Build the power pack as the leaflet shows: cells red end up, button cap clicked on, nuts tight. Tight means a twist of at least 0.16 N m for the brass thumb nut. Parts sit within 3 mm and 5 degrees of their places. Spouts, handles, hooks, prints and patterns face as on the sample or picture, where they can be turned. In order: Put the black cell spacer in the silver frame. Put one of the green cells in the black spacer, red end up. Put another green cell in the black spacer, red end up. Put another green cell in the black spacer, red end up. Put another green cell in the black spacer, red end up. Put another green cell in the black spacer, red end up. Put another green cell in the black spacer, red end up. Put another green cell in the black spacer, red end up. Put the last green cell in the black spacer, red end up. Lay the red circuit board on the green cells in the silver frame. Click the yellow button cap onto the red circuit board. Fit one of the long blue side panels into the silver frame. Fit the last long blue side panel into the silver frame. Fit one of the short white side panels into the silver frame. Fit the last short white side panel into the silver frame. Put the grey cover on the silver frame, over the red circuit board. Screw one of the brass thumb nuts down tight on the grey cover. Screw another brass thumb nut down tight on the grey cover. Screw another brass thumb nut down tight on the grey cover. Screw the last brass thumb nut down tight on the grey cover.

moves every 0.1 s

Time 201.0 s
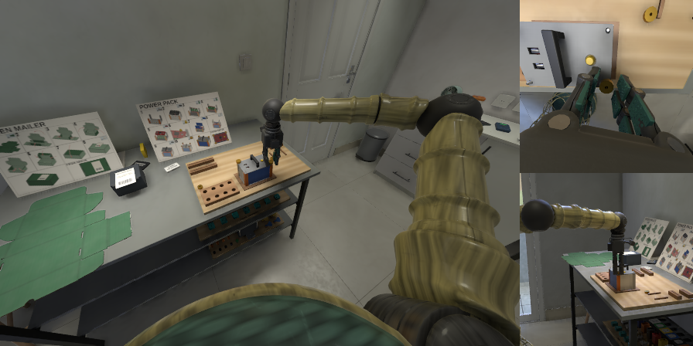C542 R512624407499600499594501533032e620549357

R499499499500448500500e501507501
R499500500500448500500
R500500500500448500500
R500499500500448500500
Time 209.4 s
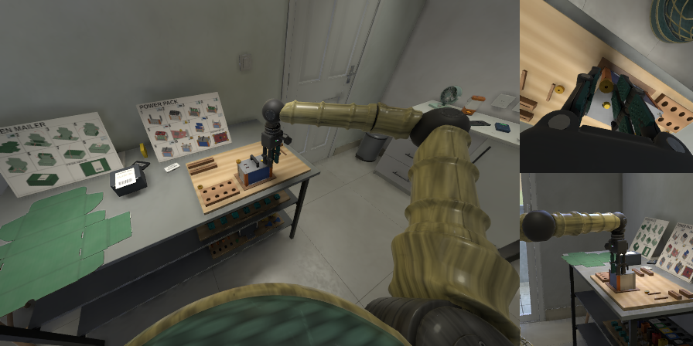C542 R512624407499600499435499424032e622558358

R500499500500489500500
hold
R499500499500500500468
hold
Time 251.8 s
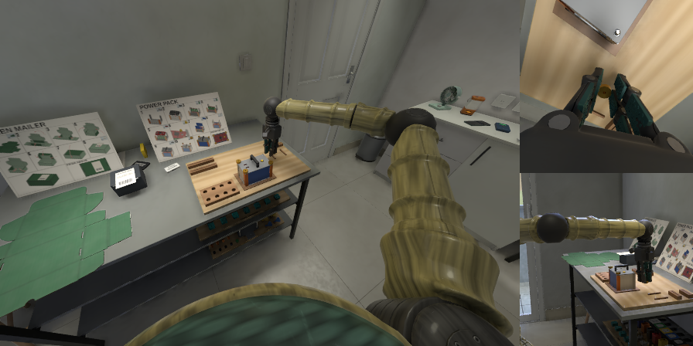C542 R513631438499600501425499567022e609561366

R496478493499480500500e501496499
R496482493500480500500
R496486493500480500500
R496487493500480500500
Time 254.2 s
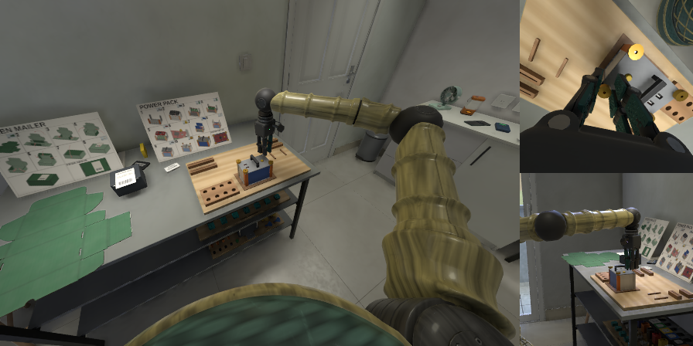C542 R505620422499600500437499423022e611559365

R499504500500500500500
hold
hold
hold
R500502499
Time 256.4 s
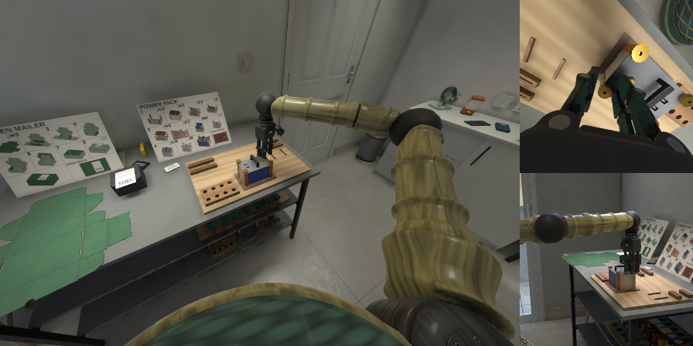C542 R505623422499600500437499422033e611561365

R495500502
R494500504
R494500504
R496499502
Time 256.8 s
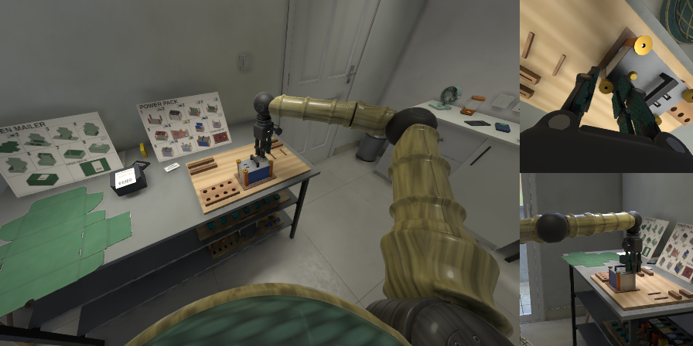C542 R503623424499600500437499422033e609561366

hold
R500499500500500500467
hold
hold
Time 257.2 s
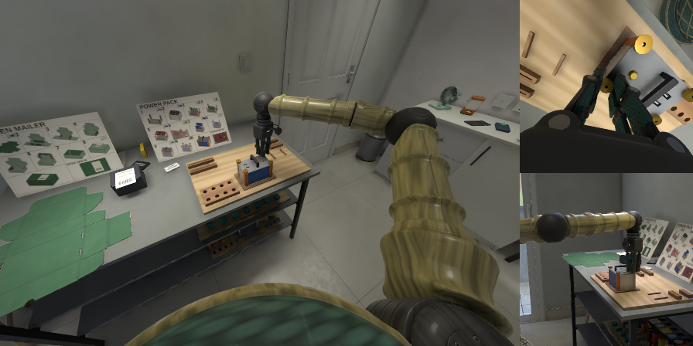C542 R503623424499600500437499422020e609561366

hold
hold
hold
R499500499500521500500
R499500499500542500500
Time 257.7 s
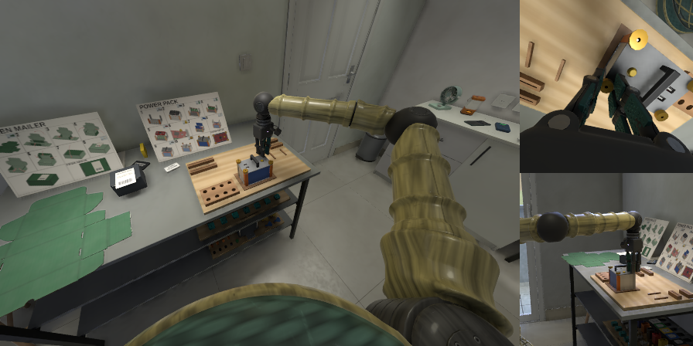C542 R503623424499600500422499437019e609560366

R499500499500550500500e500499500
R499500499500550500500
R499500499499550500500
R499500500499551500500
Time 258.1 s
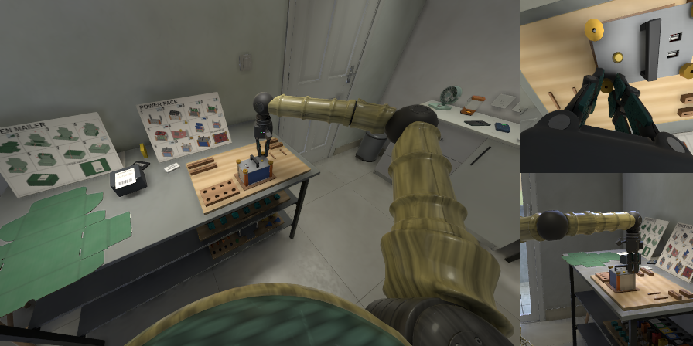C542 R503624424499600500400499507019e609559366

R499500499500551500500
R499500499500550501500e501498499
R499500499500550501500
R499500499500552501500
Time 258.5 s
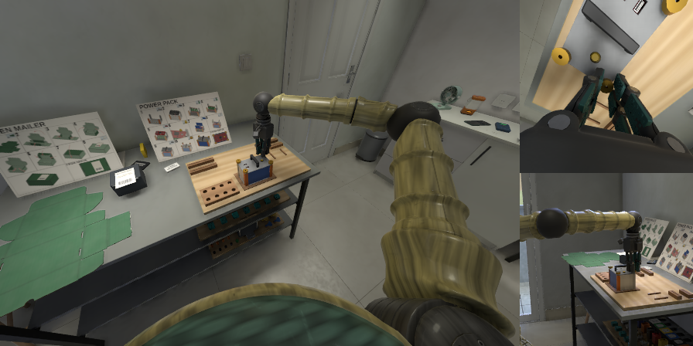C542 R503623424499600500432499573019e608557366

R499500499499553501500e500498500
R499500499499553501500
R499500499500553500500
R499500499500552500500
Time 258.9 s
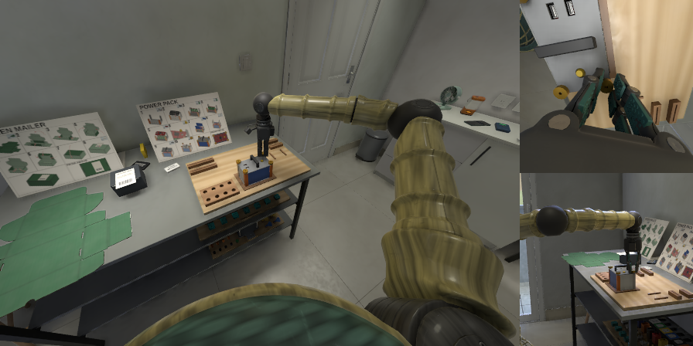C542 R503624424499600500504500600019e608555366

R499500499499553500500e499498500
R499500499499553501500
R499500499499553501500
R499500499499553500500
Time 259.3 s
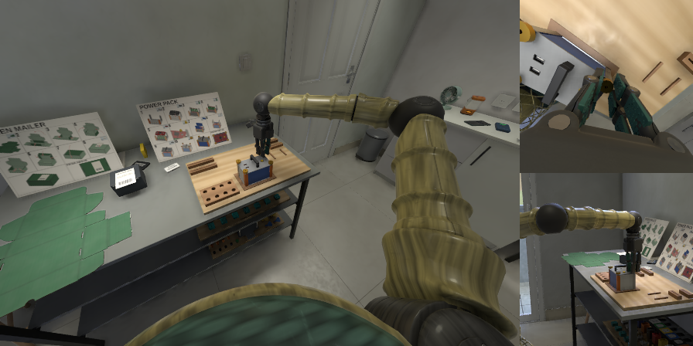C542 R503624424499600500574501567019e608553365

R499500499499553500500e498496500
R499500500499553500500
R499500499499552500500
R499500499500553501500
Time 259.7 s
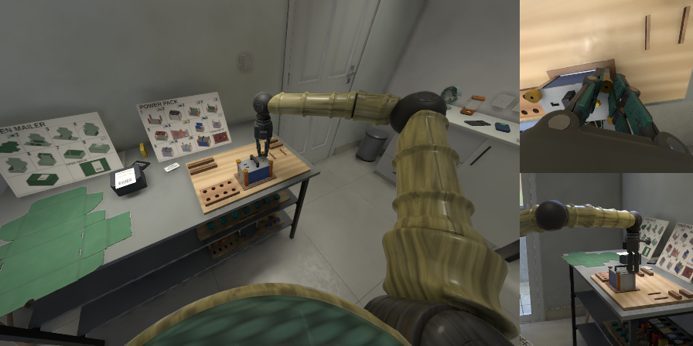C542 R503623424499600500600501496019e607550365

R499500499500553500500e500496499
R499500499500553500500
R499500500499553501500
R499500500499553501500
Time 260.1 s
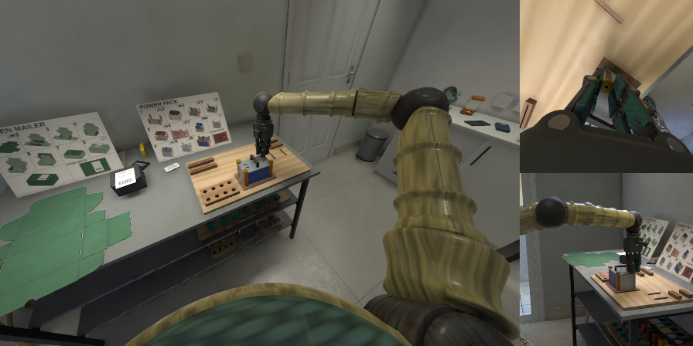C542 R503624424499600500567501426019e606547365

R499500499500553500500e499495499
R499500499500553500500
R499500499500553500500
R499500499499546500500
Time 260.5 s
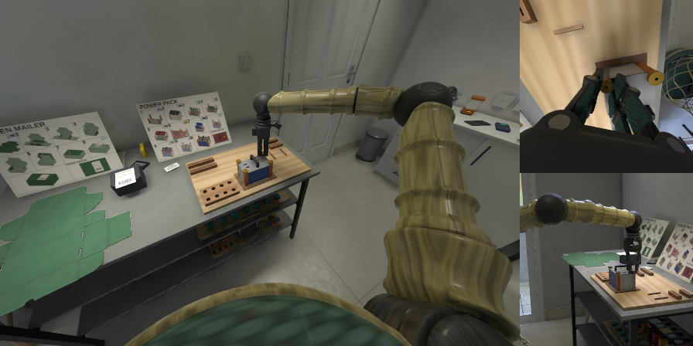C542 R503623424499600500495500400019e606544364

R499500500499527501500
hold
R499500499500501500500
hold
hold
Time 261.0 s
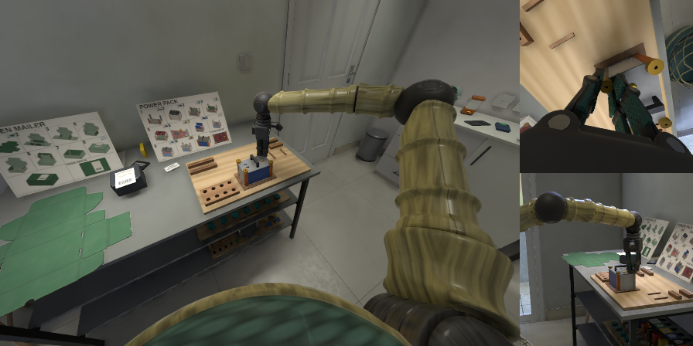C542 R503623424499600500480500402019e605543364

R499500499500499500513
hold
R500500500500500500500
R500499500
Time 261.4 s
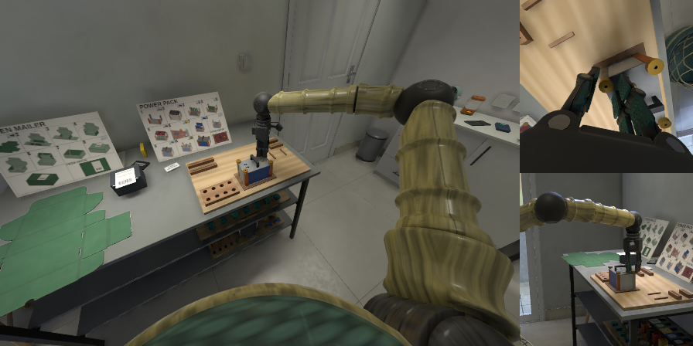C542 R503624424499600500481500402033e605543364

R500499500500494500500
R499499500500474500500e502506501
R499500500500456500500
R500501500500448500500
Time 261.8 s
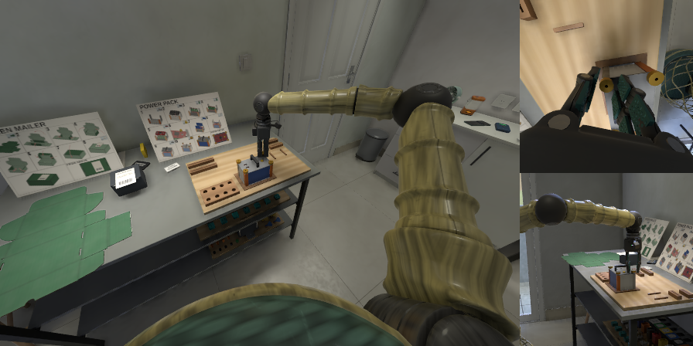C542 R503624424499600500516500401033e606545364

R500500500501447500500e503509501
R500499499501447500500
R500499499501447500500
R500499500500447500500e502508501
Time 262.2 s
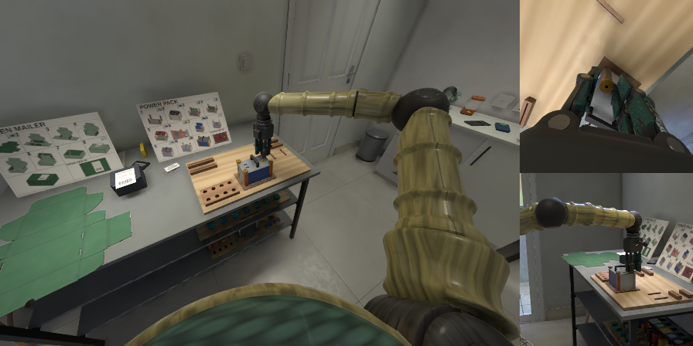C542 R503624424499600500581501442033e607548365

R500500500500447499500
R499501500501447500500
R499500499501448500500
R500499499501448500500e503507500
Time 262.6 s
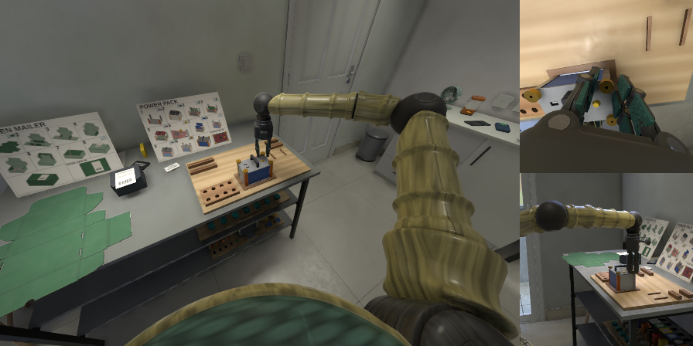C542 R503624424499600500599501516033e607551365

R499499500500447500500
R499500500500447499500
R499500500500447500500e501507501
R500499499500447500500
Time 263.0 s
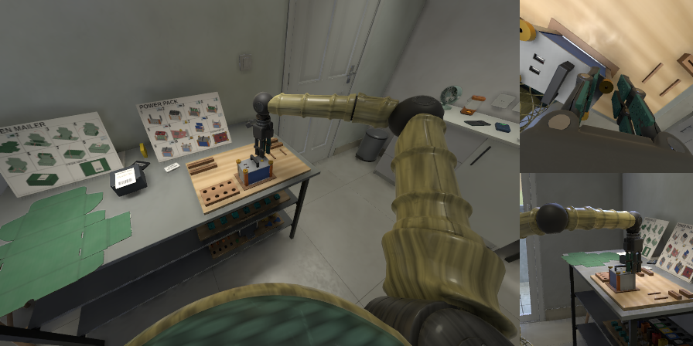C542 R503624424499600500558501582033e608553365

R500500499501447500500
R499500500501447500500
R499500500500447500500e501508501
R500500500500448500500
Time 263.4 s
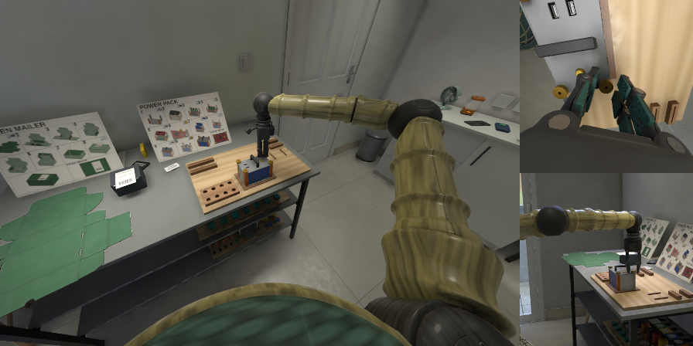C542 R503624424499600500483500599033e608556366

R501500500501447500500
R500499499501447500500
R499500499500449499500e499504501
R499500500500449499500
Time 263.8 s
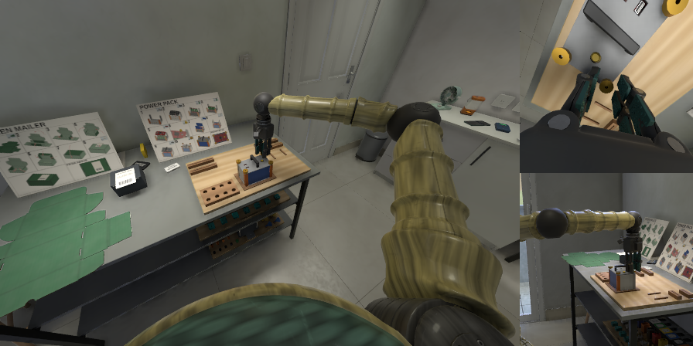C542 R503624424499600500419499558033e608557366

R500500500500449500500
R500499500501450500500e502506500
R500499499501450500500
R499500499500450500500
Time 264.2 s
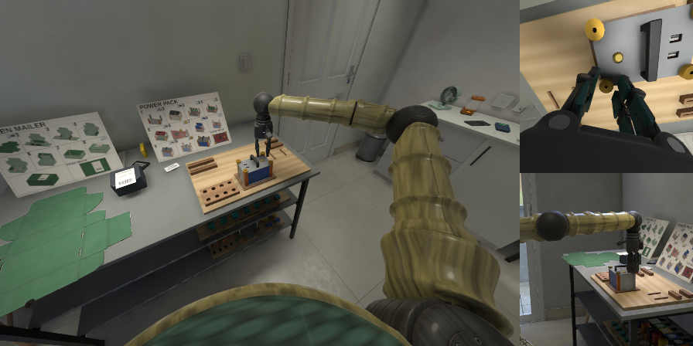C542 R503624424499600500401499487033e609559366

R499500500500449500500
R500500500501449500500e500506501
R500499500501459500500
R500500499500479500500
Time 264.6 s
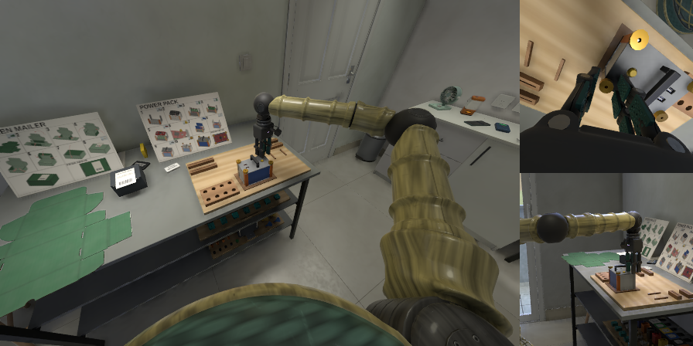C542 R503624424498600500433499426033e609561366

hold
hold
R499499500500500500467
hold
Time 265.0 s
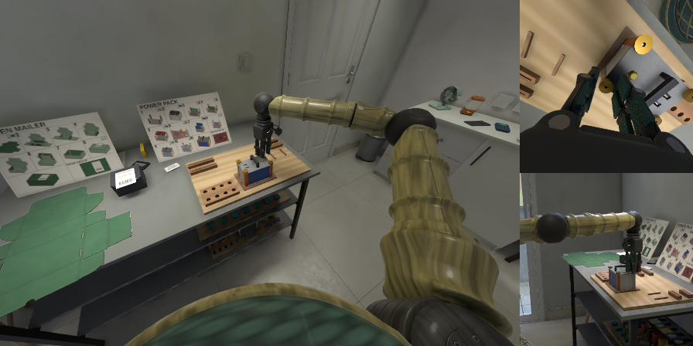C542 R503624424498600500437499422028e609561366

hold
hold
R499500499500510500500
R499500499500529500500
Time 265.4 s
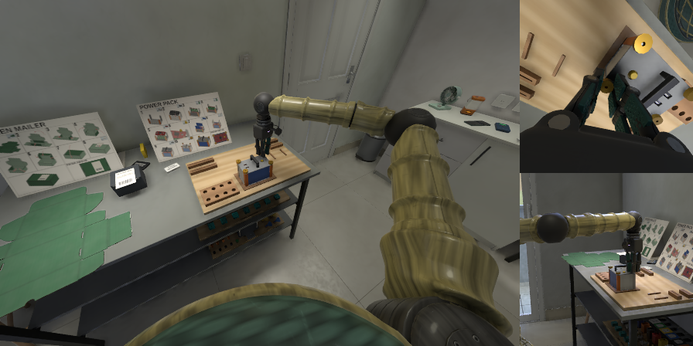C542 R503624424498600500433499426019e609561366

R499500499500544500500
R499500499500550500500e499497500
R499500499499550500500
R499500499499550500500
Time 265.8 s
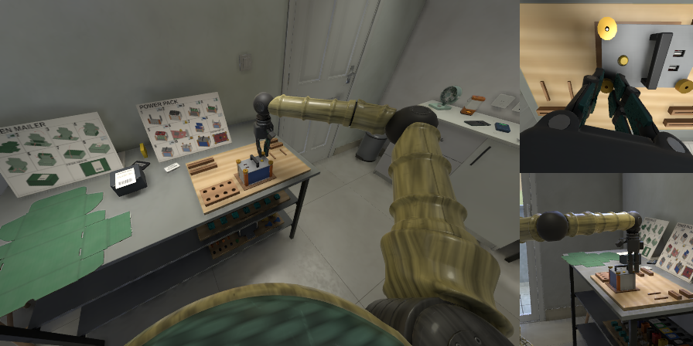C542 R503624424499600500401499486019e609559366

R500500499499550500500e499497500
R500500499500551500500
R499500499499551500500
R499500499499551500500e499497500
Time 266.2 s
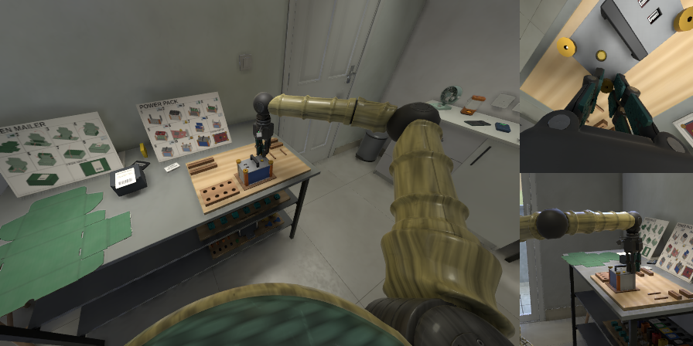C542 R503624424499600500418499558019e608557366

R499500499500552500500
R499500499500553500500
R499500499499553501500e499497500
R499500499499553501500
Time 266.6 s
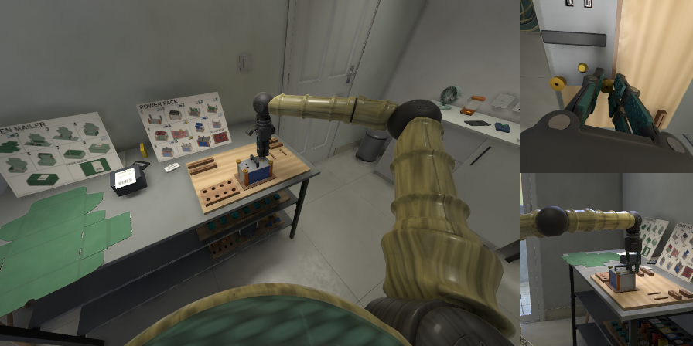C542 R503624424499600500483500598019e608555366

R500500499500553500500
R499500499500553500500e499497500
R499500499499553500500
R499500500499552500500
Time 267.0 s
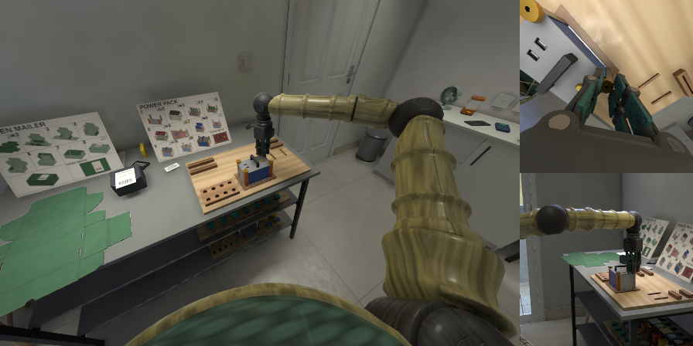C542 R503624424499600500558500582019e608553365

R499500499499553500500
R499500499500553501500e499497500
R499500499500553501500
R500500499499553501500
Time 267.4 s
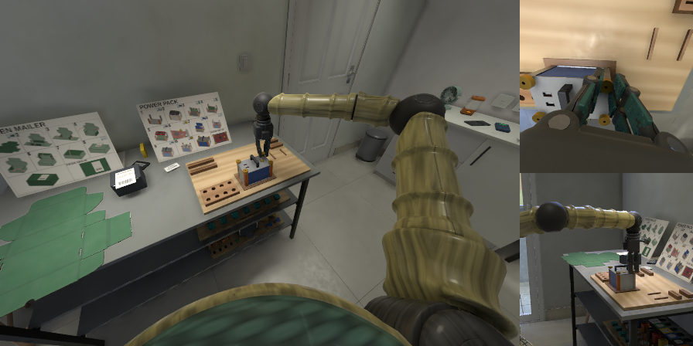C542 R503624424499600500599501516019e607551365

R500500499499553501500
R499500499499553500500e498496500
R499500499500552500500
R499500499500552500500
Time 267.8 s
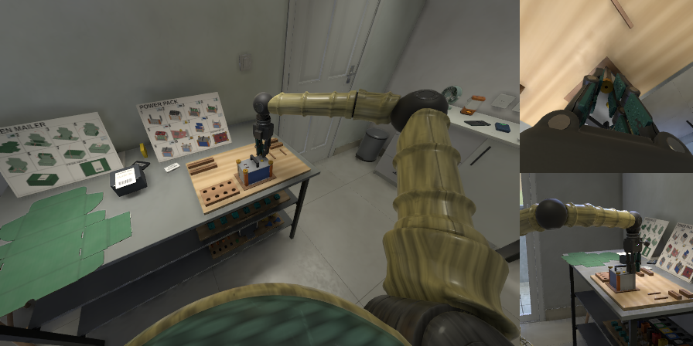C542 R503624424499600500582501442019e607548365

R499500499499553500500e499495499
R500500499499553501500
R500500499499553501500
R499500499499553500500
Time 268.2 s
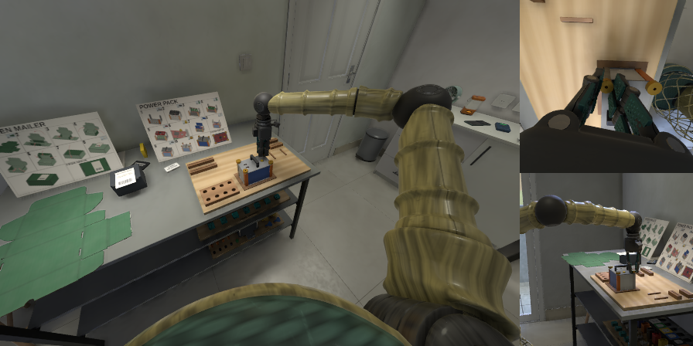C542 R503624424498600500516500401019e606545364

R499500499500539500500e498496500
R499500499500518500500
hold
hold
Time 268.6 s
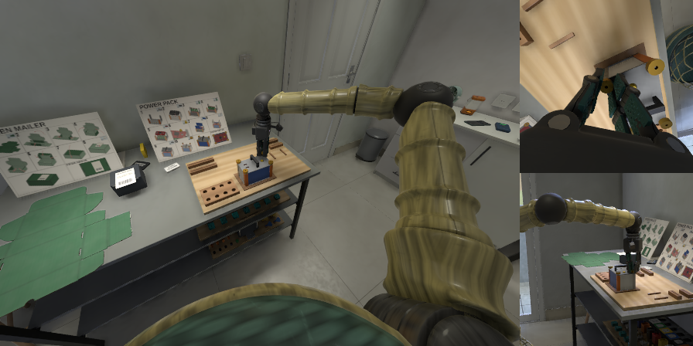C542 R503624424499600500480500402019e606544364

R499500500500499500513
hold
hold
R500499499500500500500
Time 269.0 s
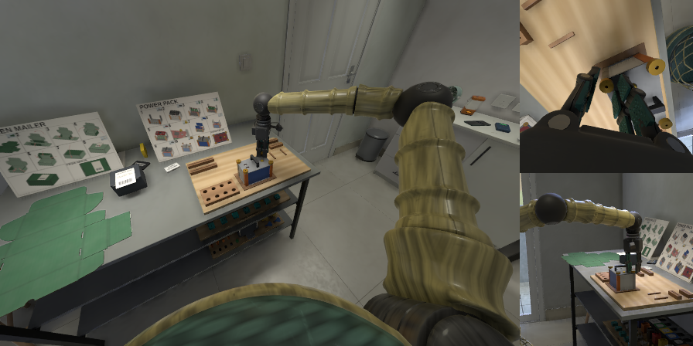C542 R503624424499600500481500402033e606544364

R500499499500495500500
R500499500500476500500
R500500500500457500500
R500500500500449500500e503509501
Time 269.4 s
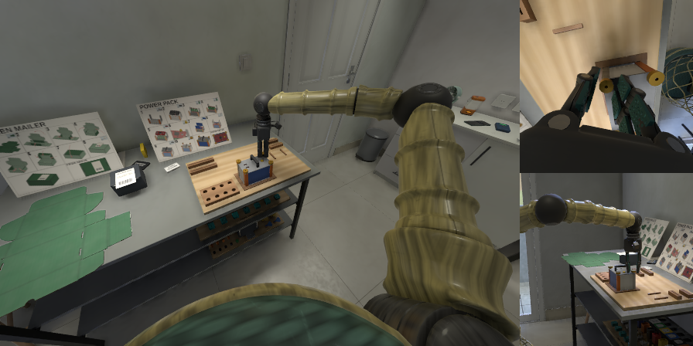C542 R503624424499600500514500401033e606545364

R500499500501447500500
R500500500501447500500
R499499499501447500500e502508501
R499500499500447499500
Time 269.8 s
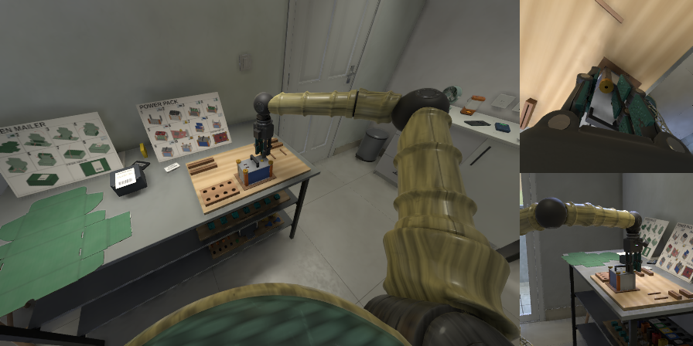C542 R503624424498600500580501440033e607548365

R500500500500447499500
R499500500500447500500
R500500500501447500500e502508501
R500499500501447500500
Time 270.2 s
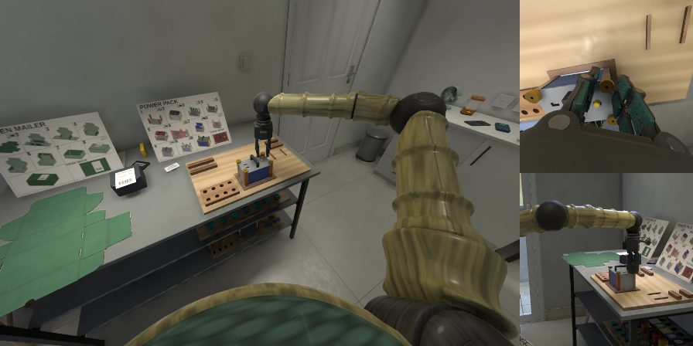C542 R503624424499600500599501515033e607551365

R500500500500447500500
R499500499500448500500
R499500499500448500500e503508500
R499499499501447500500
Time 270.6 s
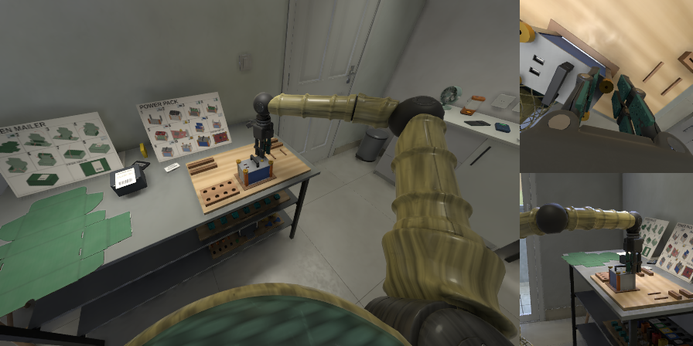C542 R503624424499600500560501580033e608554366

R500500500501447500500
R500499500500447500500
R499500499500447499500e500506501
R499500500501447500500
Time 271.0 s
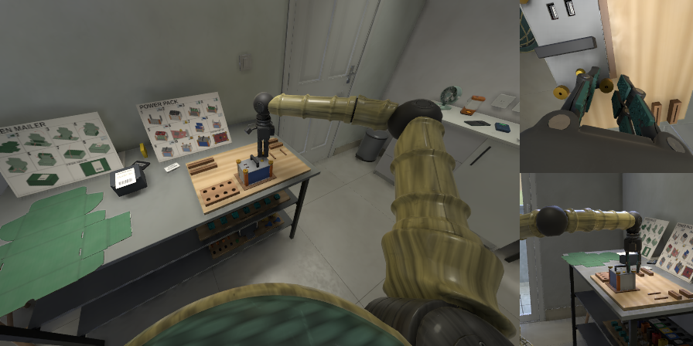C542 R503624424499600500485500599033e608556366

R500500500500447500500
R500499500500447500500
R499500499501448500500e501508501
R499500499501449500500
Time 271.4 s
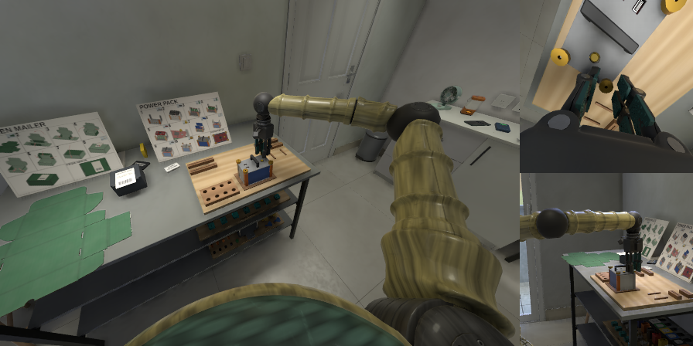C542 R503624424499600500420499560033e609558366

R500500500500449500500
R500499500500450499500
R500500500501450499500
R500500500501450500500e502507500
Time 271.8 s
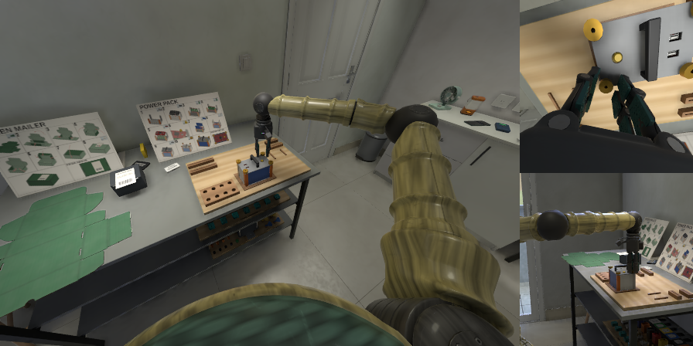C542 R503624424499600500401499489033e609559366

R500500499500449500500
R500500499500449500500
R499499500500458500500
R499499499500477500500
